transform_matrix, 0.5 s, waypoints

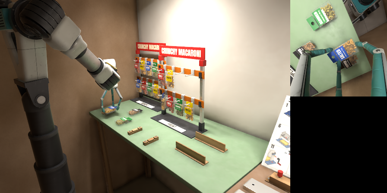R 514 164 56, -3 1 -100, -36 93 2, 75, tips 0 -29 200, 62 35 200, -26 17 200. Base. Camera -272 -926 572, 67 67 -32, 69 -72 -6
matrix: -0.934 -0.357 -0.030 0.514 -0.358 0.934 0.008 0.164 0.025 0.019 -1.000 0.056; gripper: 0.075; thumb: 0.000 -0.029 0.200; index: 0.062 0.035 0.200; middle: -0.026 0.017 0.200
base: 0.000 0.000 0.000

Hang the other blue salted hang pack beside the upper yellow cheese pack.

matrix: -0.836 -0.286 0.468 0.506 -0.362 0.929 -0.080 0.012 -0.411 -0.237 -0.880 0.202; gripper: 0.060; thumb: 0.000 -0.022 0.198; index: 0.053 0.029 0.201; middle: -0.019 0.012 0.199
